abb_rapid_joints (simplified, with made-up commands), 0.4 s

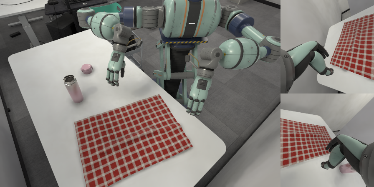R joints 103 95 -91 140 63 -85 69, 397 -400 181, 1 0 -100, 91 -41 1, 49, tips 15 14 124, 21 79 126, 4 79 125, -12 79 122. L joints 93 12 -84 93 59 -78 58, 569 -86 182, 3 3 -100, -91 41 -2, 49, tips 15 -14 124, 21 -79 126, 4 -79 125, -12 -79 122. Torso joints 255. Camera 960 -335 740, -64 5 -77, 5 100 2
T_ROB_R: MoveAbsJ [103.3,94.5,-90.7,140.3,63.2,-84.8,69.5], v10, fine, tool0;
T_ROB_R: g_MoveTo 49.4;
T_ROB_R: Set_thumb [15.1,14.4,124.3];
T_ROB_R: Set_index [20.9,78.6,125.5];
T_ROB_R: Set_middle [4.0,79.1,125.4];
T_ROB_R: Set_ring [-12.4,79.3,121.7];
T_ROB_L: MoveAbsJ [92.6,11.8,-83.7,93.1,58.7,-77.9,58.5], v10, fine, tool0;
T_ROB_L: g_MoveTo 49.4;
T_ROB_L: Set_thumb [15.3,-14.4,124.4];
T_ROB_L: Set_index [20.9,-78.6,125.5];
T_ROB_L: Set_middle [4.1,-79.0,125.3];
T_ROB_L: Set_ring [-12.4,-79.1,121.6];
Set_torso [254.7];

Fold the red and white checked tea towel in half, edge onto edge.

T_ROB_R: MoveAbsJ [100.2,75.4,-99.0,141.1,54.9,-98.4,104.7], v200, fine, tool0;
T_ROB_R: g_MoveTo 43.6;
T_ROB_R: Set_thumb [15.1,18.3,124.4];
T_ROB_R: Set_index [21.0,75.4,125.5];
T_ROB_R: Set_middle [4.0,77.7,125.4];
T_ROB_R: Set_ring [-12.4,75.0,121.7];
T_ROB_L: MoveAbsJ [87.7,11.2,-85.3,83.4,61.8,-63.1,35.0], v150, fine, tool0;
T_ROB_L: g_MoveTo 43.5;
T_ROB_L: Set_thumb [15.3,-18.4,124.4];
T_ROB_L: Set_index [20.9,-75.4,125.5];
T_ROB_L: Set_middle [4.1,-77.6,125.3];
T_ROB_L: Set_ring [-12.4,-75.8,121.6];
Set_torso [258.3];
